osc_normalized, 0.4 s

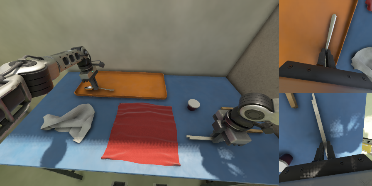R 308 -299 31, 0 0 -100, -100 2 0, 11. L 593 293 31, -10 -14 -98, -99 1 10, 5. Base. Camera 121 3 468, 70 3 -71, 4 -100 0

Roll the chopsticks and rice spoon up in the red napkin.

[0.142, 0.416, 0.159, 0.002, -0.004, -0.002, 1.00, -0.089, -0.047, 0.203, 0.005, -0.130, 0.000, 0.99, 0.000, 0.000, 0.000]
